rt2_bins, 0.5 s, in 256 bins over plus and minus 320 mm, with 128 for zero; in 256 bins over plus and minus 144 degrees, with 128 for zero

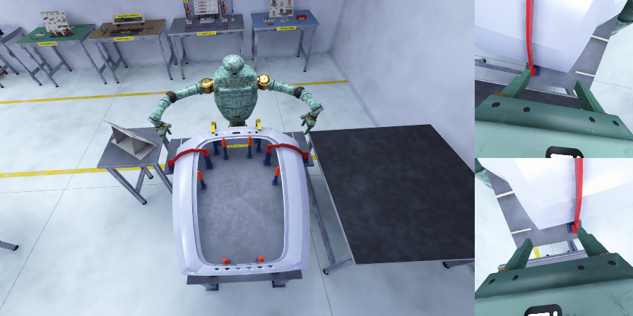R 448 -567 319, 0 19 -98, 100 -1 0, 88. L 458 528 327, -1 -21 -98, -100 1 1, 88. Base. Camera 1572 -16 1481, -60 0 -80, 5 100 -4

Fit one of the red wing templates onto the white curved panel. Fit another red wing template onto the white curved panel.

1 128 128 128 128 128 128 50 128 128 128 128 128 128 52 128 128 128
